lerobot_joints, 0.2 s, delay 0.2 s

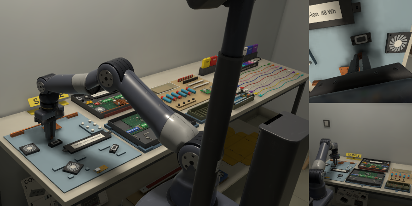R joints -12 70 38 0 72 1, 690 131 25, 0 0 -100, -18 98 0, 13. Torso joints 492. Base. Camera -409 768 809, 59 -67 -44, -71 -70 10
{"j1.pos": -11.7, "j2.pos": 69.8, "j3.pos": 38.1, "j4.pos": -0.1, "j5.pos": 71.9, "j6.pos": 1.5, "grip.pos": 12, "t1.pos": 491.8, "forward.pos": 0.0, "left.pos": 0.0, "turn_left.pos": 0.0}

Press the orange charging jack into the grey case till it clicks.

{"j1.pos": -11.7, "j2.pos": 68.7, "j3.pos": 37.8, "j4.pos": -0.1, "j5.pos": 73.2, "j6.pos": 1.5, "grip.pos": 6, "t1.pos": 491.8, "forward.pos": 0.0, "left.pos": 0.0, "turn_left.pos": 0.0}
